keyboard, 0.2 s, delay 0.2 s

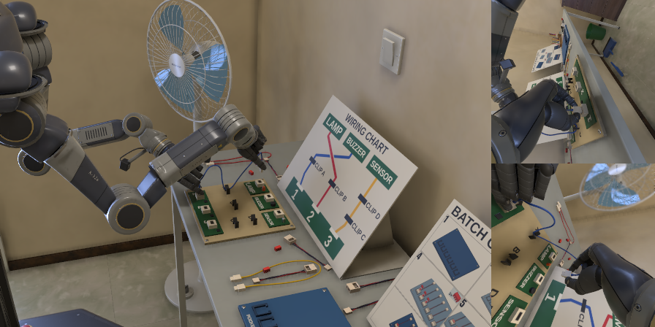R 44 695 1268, 56 81 17, -29 0 96, 3, tips 15 33 125, 16 58 126, 6 44 65, -10 42 58, -22 41 53. L -120 773 1264, 65 75 14, -36 14 92, 2, tips 14 -35 124, 17 -60 126, 7 -45 63, -10 -43 56, -22 -42 51. Base. Camera 814, 0 48 88, 100 -1 0

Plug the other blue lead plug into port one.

R> x3 L> f1 i2 e3 j1 x2
